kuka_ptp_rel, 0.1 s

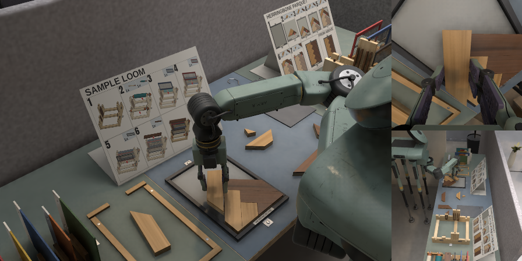R joints 67 111 -77 130 -63 93 110, 548 -3 886, -9 -9 -99, -70 -70 13, 43. Torso joints 586. Base. Camera 16 565 1677, 58 -54 -62, -68 -73 0

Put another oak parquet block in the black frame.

PTP_REL {A1 -0.06, A2 -0.26, A3 -0.68, A4 0.11, A5 -0.61, A6 -0.34, A7 -0.05}
GRIP(33.6)
